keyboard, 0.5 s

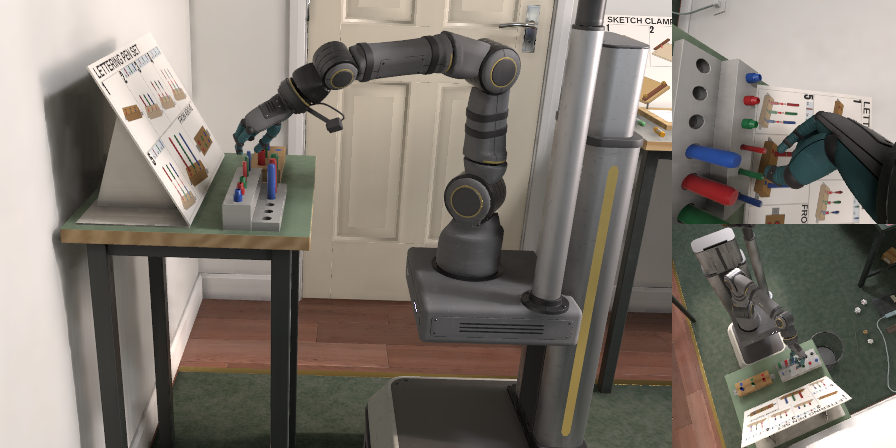R -142 365 1276, -35 80 48, -82 -2 -57, 12, tips 13 22 105, 13 57 105, 5 37 62. Base. Camera 472, 1 37 93, 100 -4 0

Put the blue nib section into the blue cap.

> a6 f20 s83 i1 x1
